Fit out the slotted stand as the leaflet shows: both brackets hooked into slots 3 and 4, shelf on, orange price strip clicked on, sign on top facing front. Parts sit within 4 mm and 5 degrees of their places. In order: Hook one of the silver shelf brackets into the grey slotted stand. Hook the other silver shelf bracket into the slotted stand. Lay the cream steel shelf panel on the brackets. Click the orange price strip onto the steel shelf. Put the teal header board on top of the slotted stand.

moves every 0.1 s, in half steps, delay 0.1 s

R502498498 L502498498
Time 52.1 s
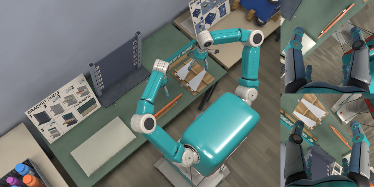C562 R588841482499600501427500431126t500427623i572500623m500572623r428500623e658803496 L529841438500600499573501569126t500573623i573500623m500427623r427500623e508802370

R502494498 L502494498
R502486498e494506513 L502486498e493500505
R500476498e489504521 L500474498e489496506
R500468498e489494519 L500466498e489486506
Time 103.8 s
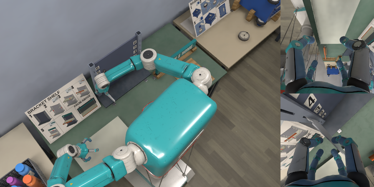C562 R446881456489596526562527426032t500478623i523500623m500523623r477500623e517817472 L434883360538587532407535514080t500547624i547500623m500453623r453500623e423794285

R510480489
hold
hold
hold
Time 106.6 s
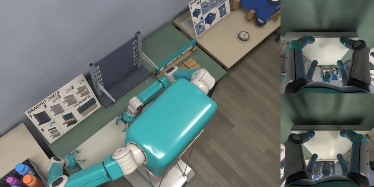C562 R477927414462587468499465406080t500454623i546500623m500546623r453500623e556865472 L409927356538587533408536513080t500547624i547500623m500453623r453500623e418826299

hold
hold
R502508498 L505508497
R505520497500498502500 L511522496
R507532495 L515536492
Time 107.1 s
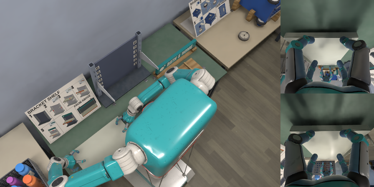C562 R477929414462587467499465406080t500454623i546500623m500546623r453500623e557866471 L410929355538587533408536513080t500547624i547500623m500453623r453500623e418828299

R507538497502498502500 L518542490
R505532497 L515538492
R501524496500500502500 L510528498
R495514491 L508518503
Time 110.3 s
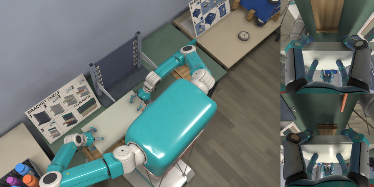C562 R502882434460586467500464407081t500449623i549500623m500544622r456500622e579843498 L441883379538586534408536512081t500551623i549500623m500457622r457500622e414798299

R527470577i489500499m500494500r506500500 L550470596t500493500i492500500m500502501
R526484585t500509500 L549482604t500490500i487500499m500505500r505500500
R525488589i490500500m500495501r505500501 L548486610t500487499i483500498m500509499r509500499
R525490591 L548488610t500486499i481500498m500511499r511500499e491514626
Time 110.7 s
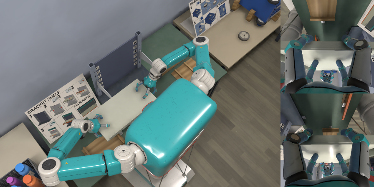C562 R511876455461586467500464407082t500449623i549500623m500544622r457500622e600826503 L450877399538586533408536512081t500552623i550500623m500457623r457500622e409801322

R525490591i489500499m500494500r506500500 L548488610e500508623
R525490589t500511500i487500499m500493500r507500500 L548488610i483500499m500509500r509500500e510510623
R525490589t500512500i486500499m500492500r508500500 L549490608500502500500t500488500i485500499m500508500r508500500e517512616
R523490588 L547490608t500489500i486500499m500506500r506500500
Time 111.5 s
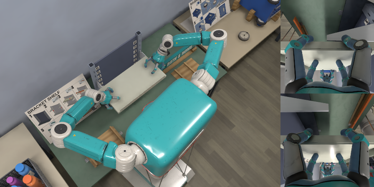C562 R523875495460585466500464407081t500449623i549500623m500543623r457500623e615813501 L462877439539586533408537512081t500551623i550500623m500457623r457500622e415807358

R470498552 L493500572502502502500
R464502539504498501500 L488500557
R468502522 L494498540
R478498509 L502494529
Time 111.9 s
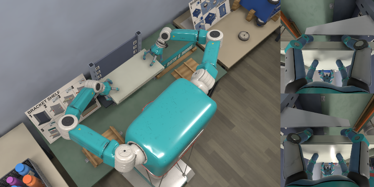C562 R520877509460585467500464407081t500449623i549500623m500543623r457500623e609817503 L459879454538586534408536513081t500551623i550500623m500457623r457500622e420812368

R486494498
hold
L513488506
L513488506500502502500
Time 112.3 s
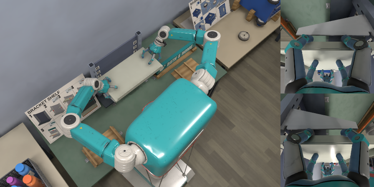C562 R518878512460585467500464407081t500449623i549500623m500543623r457500623e607819503 L457880457538586534408536513081t500551623i550500623m500457623r457500622e422813370

R490492488
R487494490 L513490508
R485496492 L508494511
R482500495 L506498515500502502500
R480504499 L504500517
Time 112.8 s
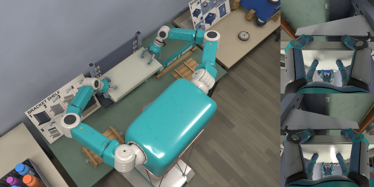C562 R517878512460585467500464407081t500449623i549500623m500543623r457500623e606819503 L457880457538586534407535513081t500551623i550500623m500457623r457500622e422813371

R480506497504498499500 L504504517
R485508494 L506506513
R487510490 L511508508
R492512489 L515510506
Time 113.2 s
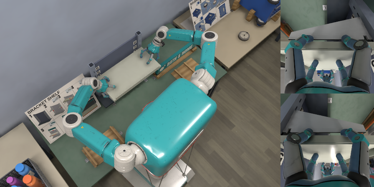C562 R515882514459585468500465406081t500449623i549500623m500543623r457500623e603822504 L454884459538586534407535513081t500551623i550500623m500457623r457500622e424816372

R492514489 L515510506
R492514489 L515510506
R492512487 L515510506
R492510487 L516510504
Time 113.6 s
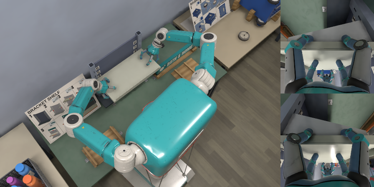C562 R515886514459585468500465406081t500449623i549500623m500543623r457500623e603824503 L454887459538586534407535513081t500551623i550500623m500457623r457500622e424818373

R490508486 L513506506
R490504488 L513500506
Rt500512499i485500498m500491499r509500499
Rt500513499m500490499r510500499
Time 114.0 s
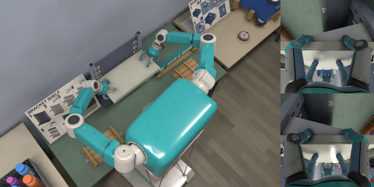C562 R515889514459585468500465406081t500449623i549500623m500544622r457500623e602825503 L454890459538586534407535513081t500551623i549500623m500457623r457500622e425820373

hold
Rt500512500i486500499m500491500r509500500 Li489500499m500505500r505500500
R492496489t500510499i488500499m500493500r507500500 L513498506t500493500i492500500m500504500r503500500
R495496491i489500499r506500500 L510498503t500498500i497500500m500501500r501500500
R499494496t500507500i492500500m500495500r505500500 L504496499t500501500i501500500m500499500r499500500
R504492501t500502500i497500500m500498500r502500500 L499492492t500502500i502500500m500498500r498500500
R513488506t500499500i501500500m500501500r499500500 L492488485t500503500i502500500m500497500r497500500
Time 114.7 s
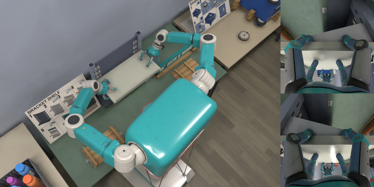C562 R516889514459585467501464407081t500449623i548500623m500544622r456500623e603825503 L454890459538586534407535514083t500552623i551500623m500456622r456500622e424820372

R521478505t500497500i503500500m500502500r498500500 L486478474t500502500i502500500
R530468502t500496500i504500500m500504500r496500500 L486470461t500499500i501500500m500497500r497500500
R535458495t500499500i502500500m500507500r493500500 L487462454t500497500i499500500m500495500r494500500
R538452491t500501500 L489460450r495500501
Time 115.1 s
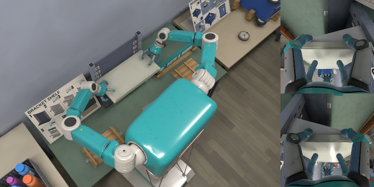C562 R519885515460586468501466406085t500447623i550500623m500545622r455500623e606822503 L452886454537586534407535514087t500554623i552500623m500454622r454500622e421817368

R532456491t500502500 L492464456m500497501
R524468491m500502501 L496472469
R513484496 L498484484
R504494499
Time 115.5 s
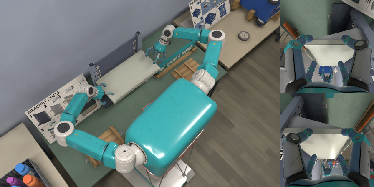C562 R526877514460586469501466406089t500448623i551500623m500551623r450500623e613815502 L450879445537587534407535514089t500551623i551500623m500449623r449500623e416811359

hold
hold
R501496490502494500500t500505500i497500500m500496500r505500501 L501496492
R499496480504486501500t500512500i489500500m500489500r513500501 L498496484
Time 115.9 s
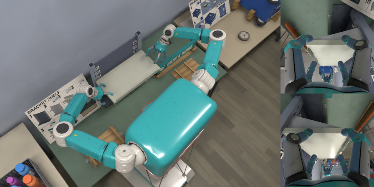C562 R527876513461586468503466406088t500450623i550500623m500551623r450500623e613815501 L450879444537587533407535514089t500551623i551500623m500449623r449500623e415811358

R499494464508476499500i489500500m500489500r512500500 L492496473
R498494445512466498500t500509500i488500500m500488500r512500500 L487494462
R498494433516458498500t500512500i488500500m500488500r512500500 L485494449
R497494425518452499500t500512500i488500500m500488500r512500500 L484494443
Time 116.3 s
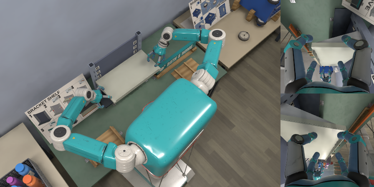C562 R526876502469590468525475406060t500464623i536500624m500537624r465500624e612814502 L447878436537587533407535514089t500551623i551500623m500449623r449500623e412809351

R498492421520448499500t500504499i493500498m500493498r506500498 L483494441
R498494421519448497500t500515494i476500491m500476491r523500491 L482494443
R499496423519450497500t500503499i496500499m500496499r504500499 L485494449498502500500
R501500423518450499500t500514495i482500493m500482493r518500493 L488494458
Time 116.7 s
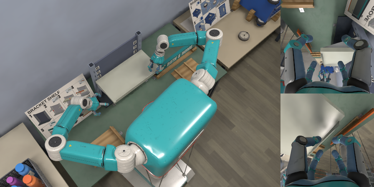C562 R526875488482594472554486417031t500476620i520500620m500521620r480500619e609815503 L443878426537587533407535514089t500551623i551500623m500449623r449500623e410808342

R507514424518450499500t500496503i508500504m500507504r492500504 L491496468
R511528425518450499500 L495496479
R515542425519450497500 L498496490
R521552428519450497500
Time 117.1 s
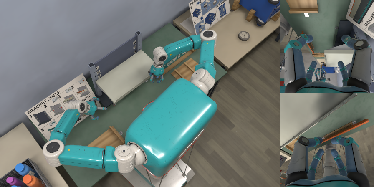C562 R527880472492598481581495442035t500475623i524500622m500524622r477500622e602819505 L441877420538587532407535514089t500551623i551500623m500449623r449500623e409807335

R522558431518452499500 L502498500
R524560431516454498500
R526562437514460498500e464556485
R524564445512468500500e472554482
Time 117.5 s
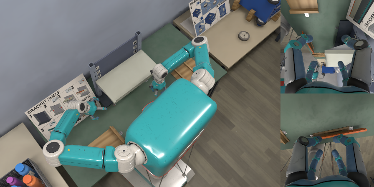C562 R533895456499600494597499477039t500473623i527500623m500526623r474500623e591834502 L441877420538587532407535514089t500551623i551500623m500449623r449500623e409807335

R525566455508476499500
R526566463506484499500
R524562471504490501500
R520552475502494500500
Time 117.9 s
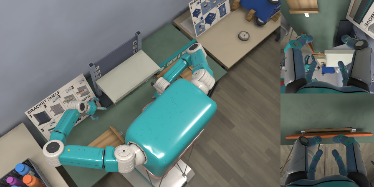C562 R537910448500600499600500490039t500473623i527500623m500526623r474500623e590844497 L441877420538587532407535514089t500551623i551500623m500449623r449500623e409807335

R515536482502496500500
R510522489
R505510495
hold
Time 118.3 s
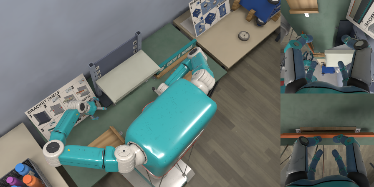C562 R540916445500600500600500492039t500473623i527500623m500526623r474500623e591848495 L441877420538587532407535514089t500551623i551500623m500449623r449500623e409807335

hold
hold
R502510500
R504524499502498500500
R507540497
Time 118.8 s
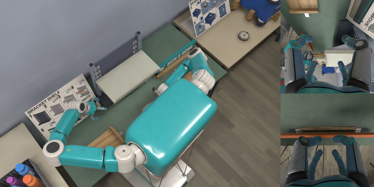C562 R540917445500600500600500492039t500473623i527500623m500526623r474500623e591849495 L441877420538587532407535514089t500551623i551500623m500449623r449500623e409807335

R507548497
R507548497500498502500
R504542499502498502500
R502532498e495510491
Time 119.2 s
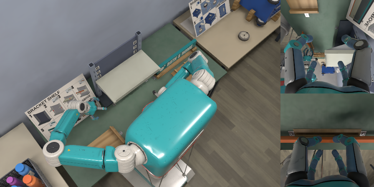C562 R541927445500600500600500493039t500473623i527500623m500526623r474500623e592853492 L441877420538587532407535514089t500551623i551500623m500449623r449500623e409807335

R502524498t500504500i496500500m500496500r504500500
R500514500t500512500i488500500m500488500r512500500
R502508498t500512500i488500500m500488500r512500500
R500504500t500512500i487500500m500487500r513500500
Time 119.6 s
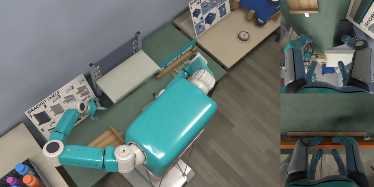C562 R541933445499600501600501494031t500478623i523500624m500522623r478500623e592855490 L441877420538587532407535514089t500551623i551500623m500449623r449500623e409807335

R500502500t500504498i493500497m500493497r507500497
Rt500516490i477500485m500476484r524500484
Rt500527478i464500467m500463466r537500466
Rt500530475i461500461m500460460r539500460
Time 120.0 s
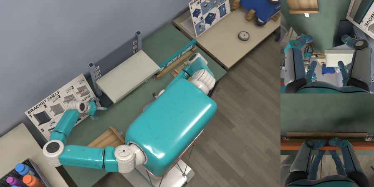C562 R541934445499600501600501494013t500487622i513500622m500513622r487500622e592855490 L441877420538587532407535514089t500551623i551500623m500449623r449500623e409807335

Rm500461461
Rt500528477
hold
hold
R500492498
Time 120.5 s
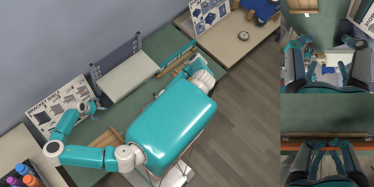C562 R541934445499600501600501494012t500488621i513500622m500513622r487500622e592855490 L441877420538587532407535514089t500551623i551500623m500449623r449500623e409807335

R500484498
R500472500
R500458500
R494440501
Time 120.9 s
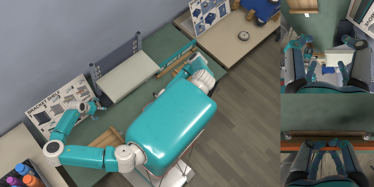C562 R541929444499600501600501494012t500488621i513500622m500513622r487500622e592853491 L441877420538587532407535514089t500551623i551500623m500449623r449500623e409807335

R486426502
R467416505
R455412505
R445410506500502500500e440468521
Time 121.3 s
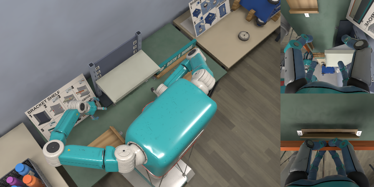C562 R536914445499600501600501494012t500488621i513500622m500513622r487500622e589849494 L441877420538587532407535514089t500551623i551500623m500449623r449500623e409807335

R438412511
R437412519
R439412527t500527479m500461460
R442412534
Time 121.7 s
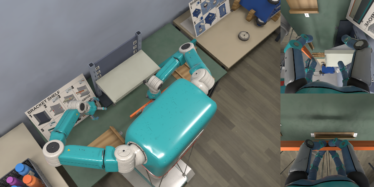C562 R521893449499600501600501493012t500488621i513500622m500513622r487500622e574839500 L441877420538587532407535514089t500551623i551500623m500449623r449500623e409807335

R444414536
R445422540
R447434543500502500500
R453452542
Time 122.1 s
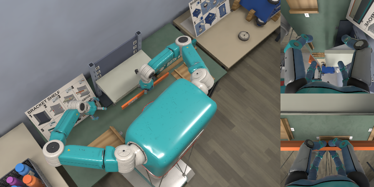C562 R511878457499600501600501493012t500488621i513500622m500513622r487500622e568830502 L441877420538587532407535514089t500551623i551500623m500449623r449500623e409807335

R462470539500500500500
R474486528
R483494518
R493498507
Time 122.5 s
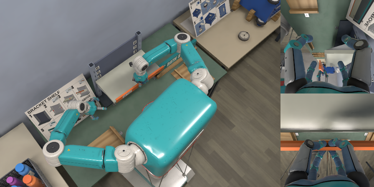C562 R503873464500600501600500492012t500488621i513500622m500513622r487500622e565825503 L441877420538587532407535514089t500551623i551500623m500449623r449500623e409807335

hold
hold
hold
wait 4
R500504500498500498500
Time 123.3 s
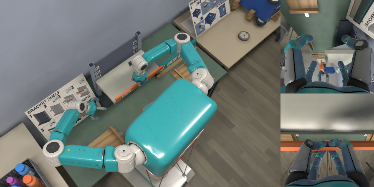C562 R502873465499600501600501492012t500488621i513500622m500513622r487500622e564825503 L441877420538587532407535514089t500551623i551500623m500449623r449500623e409807335

R500512502497500495500
R497520504495498493500
R495524505495498493500
R493520509497498495500
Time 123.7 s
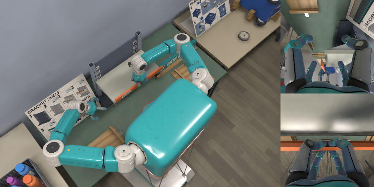C562 R502876466503600499600497493012t500488621i513500622m500513622r487500622e564826503 L441877420538587532407535514089t500551623i551500623m500449623r449500623e409807335

R493514509
R495508509500500498500
R495508505t500526479i462501461m500461459r539501460
R498510502502500502500
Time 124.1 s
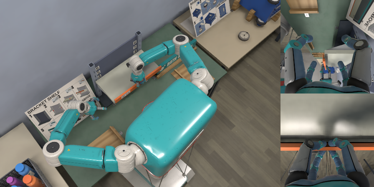C562 R500880468505600497600494494012t500488621i513500622m500513622r487500622e563828502 L441877420538587532407535514089t500551623i551500623m500449623r449500623e409807335

R500512500
R502510500
R502508498
R500504498502500500500
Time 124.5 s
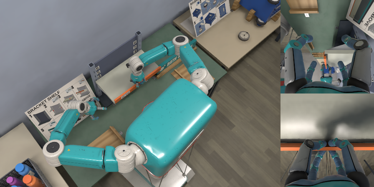C562 R500883468504600498600495494012t500488621i513500622m500513622r487500622e563829502 L441877420538587532407535514089t500551623i551500623m500449623r449500623e409807335

hold
hold
R502502498
R504506499
R504514499
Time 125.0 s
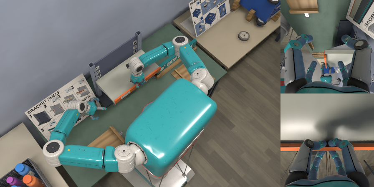C562 R500884468504600499600496494012t500488621i513500622m500513622r487500622e563829502 L441877420538587532407535514089t500551623i551500623m500449623r449500623e409807335

R506522499500500500500
R506526499t500528477m500461461r539500461
R506530501
R506528499
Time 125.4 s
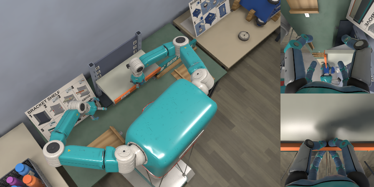C562 R500884468503600499600497494012t500488621i513500622m500513622r487500622e563830502 L442877420538587532407535514089t500551623i551500623m500449623r449500623e409807335

R506526499
R506518499
R504510499
R504502499
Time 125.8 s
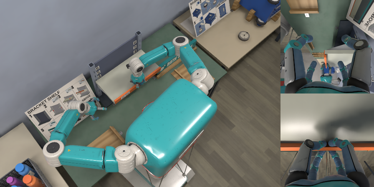C562 R500884468504600499600496494012t500488621i513500622m500513622r487500622e563830502 L441877420538587532407535514089t500551623i551500623m500449623r449500623e409807335

R504494499
R504490501
R504486501
hold
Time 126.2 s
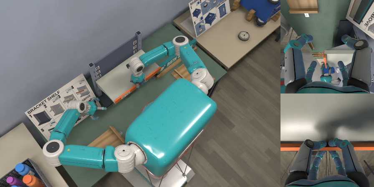C562 R500883468504600498600496494012t500488621i513500622m500513622r487500622e564829502 L441877420538587532407535514089t500551623i551500623m500449623r449500623e409807335

hold
R500492498
hold
R500494498t500522484i468500473m500467473r533500473
R500496498t500508496i487500493m500487493r513500493
R500498498t500499500i501500500m500501500r499500500
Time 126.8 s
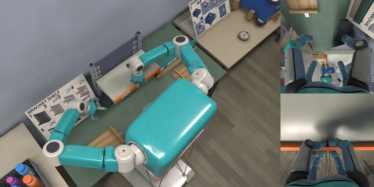C562 R500883468504600498600496494012t500488621i513500622m500513622r487500622e564829502 L441877420538587532407535514089t500551623i551500623m500449623r449500623e409807335

R502500498t500498500i502500500m500502500r498500500
Rt500501499i500500499m500499499r501500499
R502498498t500500499i500500499m500500499r500500499
Rt500497500i504500500m500504500r497500500
Ri505500500r496500500
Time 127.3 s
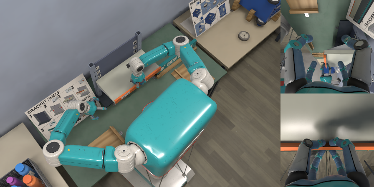C562 R500884468504600499600496494019t500484622i516500622m500517622r484500622e564829502 L441877420538587532407535514089t500551623i551500623m500449623r449500623e409807335

Rt500497500m500504500r496500500
Ri501500500m500501500r498500500
R500496498t500496500i504500500m500505500r495500500
R500488498t500493501i506500501m500506500r493500500
R502478500i506500501
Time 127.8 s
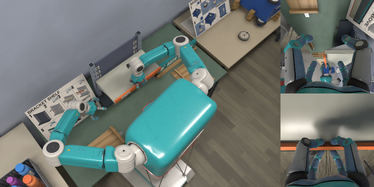C562 R500883468504600499600496494028t500480622i521500622m500521623r479500622e563829502 L441877420538587532407535514089t500551623i551500623m500449623r449500623e409807335

R506466501t500496501m500504501r496500501
R508454501t500498501
R516444504
R523440506
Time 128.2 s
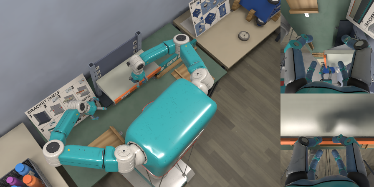C562 R501877469504600499600496494038t500474623i525500623m500526623r474500623e564826503 L441877420538587532407535514089t500551623i551500623m500449623r449500623e409807335

R524448504i501500500
R518464503
R510480501
hold
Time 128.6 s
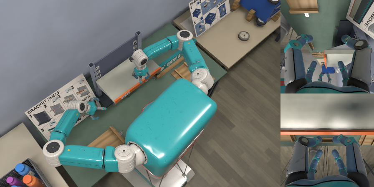C562 R505867470504600499600496494039t500474623i526500623m500526623r474500623e567820505 L441877420538587532407535514089t500551623i551500623m500449623r449500623e409807335

hold
hold
R511498510t500492500i508500500m500508500r492500500
R522500526500500502500t500485500i515500500m500515500r485500500
